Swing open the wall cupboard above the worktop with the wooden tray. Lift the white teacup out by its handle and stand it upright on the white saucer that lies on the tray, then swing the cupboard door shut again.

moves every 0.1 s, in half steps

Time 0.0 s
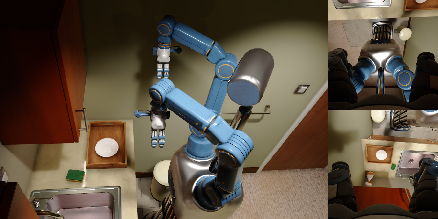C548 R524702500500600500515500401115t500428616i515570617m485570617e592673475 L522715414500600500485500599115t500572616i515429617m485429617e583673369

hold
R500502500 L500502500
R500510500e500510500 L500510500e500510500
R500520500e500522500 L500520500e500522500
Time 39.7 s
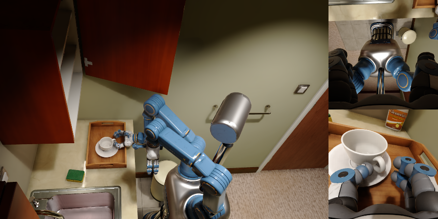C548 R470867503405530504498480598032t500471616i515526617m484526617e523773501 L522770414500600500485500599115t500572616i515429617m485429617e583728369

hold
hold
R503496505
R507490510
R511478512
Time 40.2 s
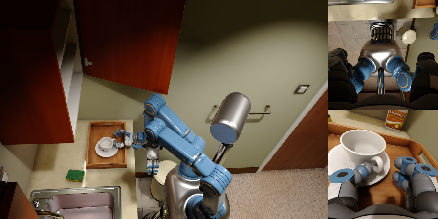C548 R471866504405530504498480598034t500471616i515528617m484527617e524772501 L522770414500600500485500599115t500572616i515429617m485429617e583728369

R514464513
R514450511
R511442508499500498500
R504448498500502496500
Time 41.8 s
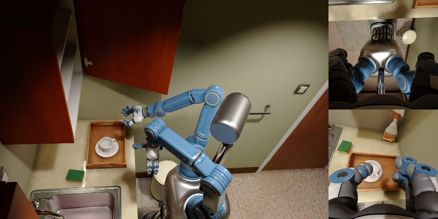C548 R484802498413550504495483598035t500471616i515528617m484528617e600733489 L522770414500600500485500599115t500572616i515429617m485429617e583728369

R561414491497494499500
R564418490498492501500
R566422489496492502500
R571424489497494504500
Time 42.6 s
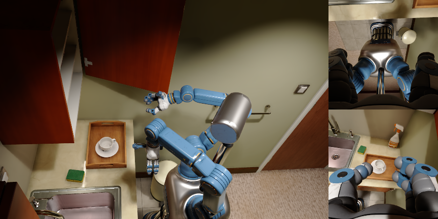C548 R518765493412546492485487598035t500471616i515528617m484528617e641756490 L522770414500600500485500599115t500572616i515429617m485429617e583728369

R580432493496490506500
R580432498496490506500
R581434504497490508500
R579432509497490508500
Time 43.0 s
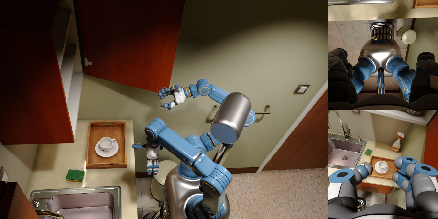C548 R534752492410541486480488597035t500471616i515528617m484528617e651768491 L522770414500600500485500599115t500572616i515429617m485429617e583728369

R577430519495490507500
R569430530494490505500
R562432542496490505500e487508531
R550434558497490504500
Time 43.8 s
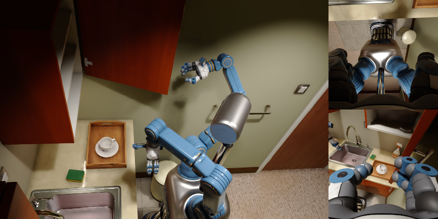C548 R560722516410532470466492594035t500471616i515528617m484528617e642768504 L522770414500600500485500599115t500572616i515429617m485429617e583728369

R486450588500498500500
R473460574
R461470560
R449478546
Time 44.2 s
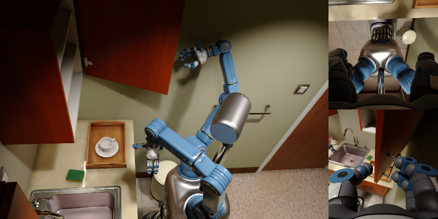C548 R557714531411532469465492593035t500471616i515528617m484528617e627759511 L522770414500600500485500599115t500572616i515429617m485429617e583728369

R439484534
R434490520
R435494509
R447496502
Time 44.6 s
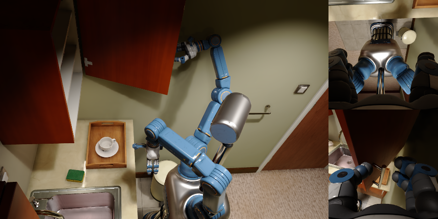C548 R544712538411533469465492593035t500471616i515528617m484528617e616754514 L522770414500600500485500599115t500572616i515429617m485429617e583728369

R465498498e483500511
R483498497e493504508
Re499500503
hold
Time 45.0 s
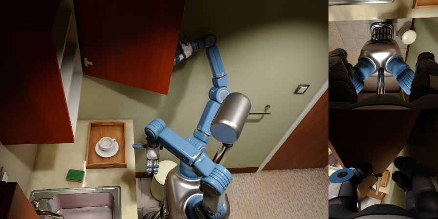C548 R537711537411533470465492593035t500471616i515528617m484528617e613754515 L522770414500600500485500599115t500572616i515429617m485429617e583728369

hold
R496500488
R492500475
R491498469500498500500
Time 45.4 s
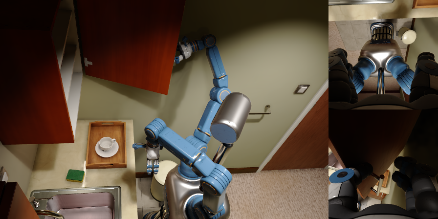C548 R536711535410533470465492593034t500471616i515528617m484528617e615755514 L522770414500600500485500599115t500572616i515429617m485429617e583728369

R490498467
R485498463
R480498456
R473498447500498500500
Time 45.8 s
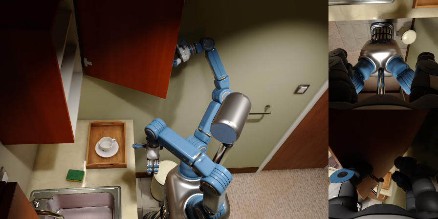C548 R533711527411533469465492593034t500471616i515528617m484528617e618754512 L522770414500600500485500599115t500572616i515429617m485429617e583728369

R467496440502498499500
R462496434
R457496430502498499500
R451496426
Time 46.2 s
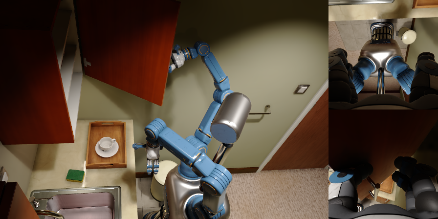C548 R526710514411533468464491593034t500471616i515528617m484528617e618751509 L522770414500600500485500599115t500572616i515429617m485429617e583728369

R446498424499498498500
R442498426t500500501
R440496427500498500500
R437498429e466476486
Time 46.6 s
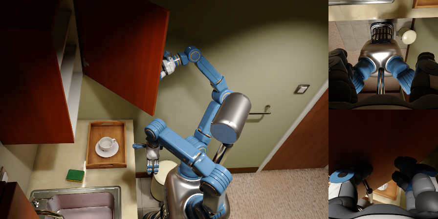C548 R512710496412535467462492592034t500471616i515528617m484528617e613746505 L522770414500600500485500599115t500572616i515429617m485429617e583728369

R434498433502500499500e460476487
R432498433e457474482
R430498437
R428500438
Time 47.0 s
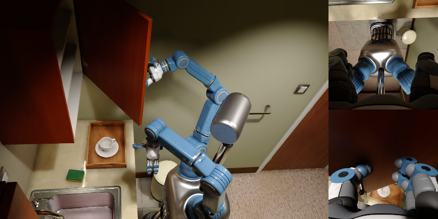C548 R499709483412536467462491592034t500471616i515528617m484528617e604740500 L522770414500600500485500599115t500572616i515429617m485429617e583728369

R427498441
R424500444
R422500448t500500499
R422500452
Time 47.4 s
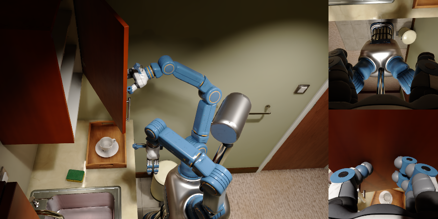C548 R482709470412536467462491592034t500471616i515528617m484528617e590734494 L522770414500600500485500599115t500572616i515429617m485429617e583728369

R424500456
R429502462499500503500
R435502466
R443500471
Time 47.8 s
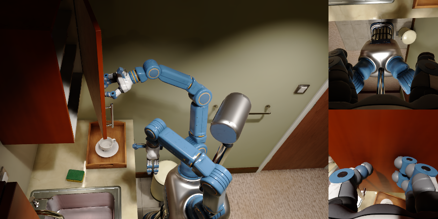C548 R463710459412535467462491592034t500471615i515528617m484528617e576732486 L522770414500600500485500599115t500572616i515429617m485429617e583728368

R448500477501502502500
R452502482
R458502483
R463500485
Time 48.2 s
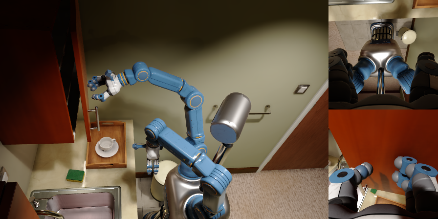C548 R452710455412534468463491592034t500471615i515528617m484528617e566732481 L522770414500600500485500599115t500572616i515429617m485429617e583728369

R466500486499502503500
R470500489
R473500491
R476500492
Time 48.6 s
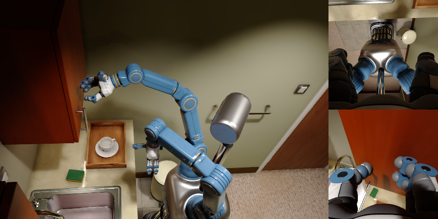C548 R446710452411534468463490593034t500471615i515528617m484528617e559733477 L522770414500600500485500599115t500572616i515429617m485429617e583728369

R478502491
R478502493
R484498495
R492498497
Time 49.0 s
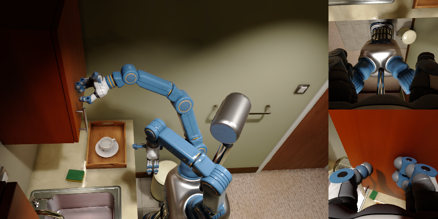C548 R441710451411533469464491593034t500471615i514527617m484528617e554734474 L522770414500600500485500599115t500572616i515429617m485429617e583728369

hold
hold
R513502500t500497501i502505501m500504501
R532502502t500491501i503513501m500509501
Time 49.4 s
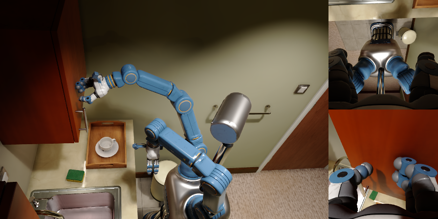C548 R441711451411533469464491593035t500471616i515527617m484528617e555734475 L522770414500600500485500599115t500572616i515429617m485429617e583728369

R557498507t500486500i501516500m500514500
R575496511t500482500i500518500m500518500
R582498512t500480500i499519500m500520500
R574500509t500480500i499520500m500521500
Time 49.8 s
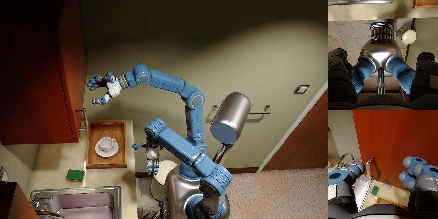C548 R454710452411533469464490593062t500457616i516542618m484541618e570731483 L522770414500600500485500599115t500572616i515429617m485429617e583728369

R555500506t500480499i500520499m500521499
R536500504t500481499i500520499m500521499
R517500503t500485499
hold
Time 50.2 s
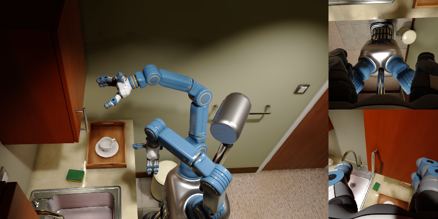C548 R465710454411533468464490593112t500432616i515567618m484567618e578732487 L522770414500600500485500599115t500572616i515429617m485429617e583728369

Ri500504500
hold
hold
hold
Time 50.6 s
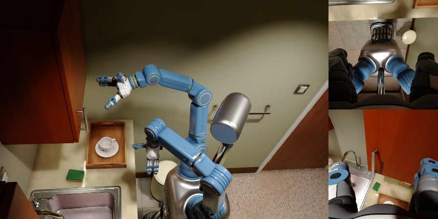C548 R465711454411533468463490593115t500428616i515571617m484571617e578732487 L522770414500600500485500599115t500572616i515429617m485429617e583728369

hold
hold
hold
hold
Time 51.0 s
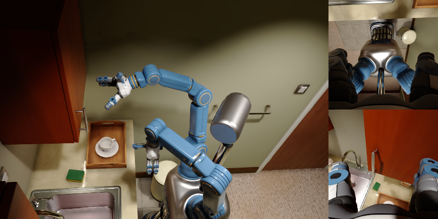C548 R465711454411533468463491593115t500428616i515571618m484571617e578732487 L522770414500600500485500599115t500572616i515429617m485429617e583728369

hold
hold
hold
hold
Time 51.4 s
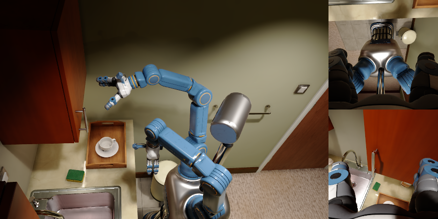C548 R465711454411533468463491593115t500428616i515571618m484571617e578732487 L522770414500600500485500599115t500572616i515429617m485429617e583728369

done
